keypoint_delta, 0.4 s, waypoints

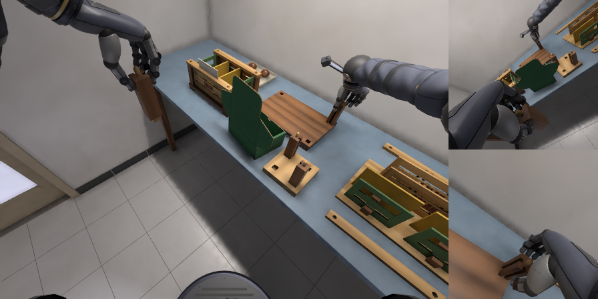R 443 490 606, -1 100 2, 76 -1 65, 47, tips 15 16 124, 21 78 126, 4 78 125, -12 79 122, -28 80 109. L -160 218 344, 0 100 0, -75 0 -66, 25, tips 15 -25 124, 21 -65 126, 4 -65 125, -12 -59 122, -28 -61 109. Base. Head 0 52. Camera 609, 0 78 62, 100 0 0

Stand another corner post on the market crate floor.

R496440495497499496502499505t500500500i500500500m500500500r500500500l500499500 L500500500511500509489500490t500483495i499510497m500508497r500500500l500499500 B500500500 E501500
